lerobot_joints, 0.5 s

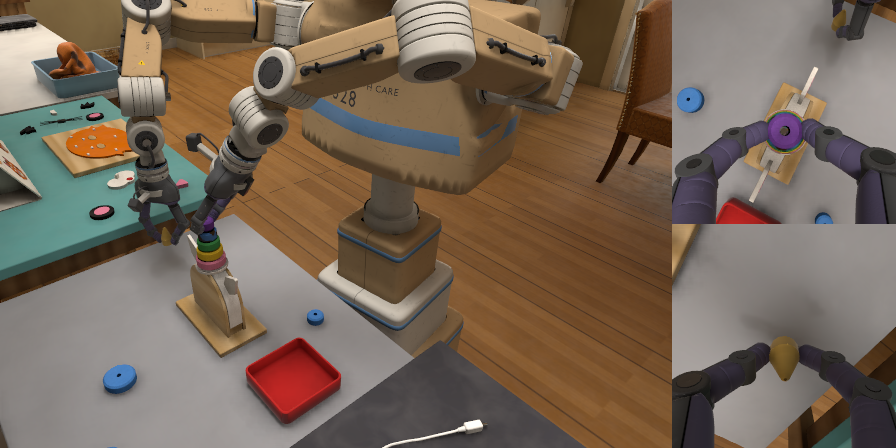R joints 103 33 -128 97 -58 6 -143, 404 -298 80, 0 0 -100, 42 -91 0, 18, tips 0 -17 146, 0 17 147. L joints 115 -5 -119 83 -32 15 -151, 439 -90 226, 16 -47 -87, -95 -32 0, 20, tips 0 20 145, 0 -17 146. Torso joints 481. Base. Camera 858 548 704, -64 -54 -55, -65 76 1
{"right_j1.pos": 103.2, "right_j2.pos": 33.4, "right_j3.pos": -127.8, "right_j4.pos": 96.6, "right_j5.pos": -58.0, "right_j6.pos": 6.2, "right_j7.pos": -143.2, "right_grip.pos": 14, "right_thumb_x.pos": 0.0, "right_thumb_y.pos": -17.5, "right_thumb_z.pos": 145.6, "right_index_x.pos": 0.0, "right_index_y.pos": 17.3, "right_index_z.pos": 146.6, "left_j1.pos": 115.4, "left_j2.pos": -5.3, "left_j3.pos": -119.4, "left_j4.pos": 82.7, "left_j5.pos": -31.7, "left_j6.pos": 15.4, "left_j7.pos": -151.4, "left_grip.pos": 16, "left_thumb_x.pos": 0.0, "left_thumb_y.pos": 19.6, "left_thumb_z.pos": 145.4, "left_index_x.pos": 0.0, "left_index_y.pos": -17.2, "left_index_z.pos": 145.9, "t1.pos": 481.1, "forward.pos": 0.0, "left.pos": 0.0, "turn_left.pos": 0.0}

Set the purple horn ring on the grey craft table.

{"right_j1.pos": 103.2, "right_j2.pos": 33.4, "right_j3.pos": -127.8, "right_j4.pos": 96.6, "right_j5.pos": -58.0, "right_j6.pos": 6.2, "right_j7.pos": -143.2, "right_grip.pos": 3, "right_thumb_x.pos": 0.0, "right_thumb_y.pos": -12.3, "right_thumb_z.pos": 143.7, "right_index_x.pos": 0.0, "right_index_y.pos": 9.3, "right_index_z.pos": 144.4, "left_j1.pos": 119.6, "left_j2.pos": -4.4, "left_j3.pos": -117.3, "left_j4.pos": 82.8, "left_j5.pos": -33.6, "left_j6.pos": 19.2, "left_j7.pos": -150.2, "left_grip.pos": 4, "left_thumb_x.pos": 0.0, "left_thumb_y.pos": 4.6, "left_thumb_z.pos": 139.4, "left_index_x.pos": 0.0, "left_index_y.pos": 4.0, "left_index_z.pos": 137.2, "t1.pos": 481.1, "forward.pos": 0.0, "left.pos": 0.0, "turn_left.pos": 0.0}
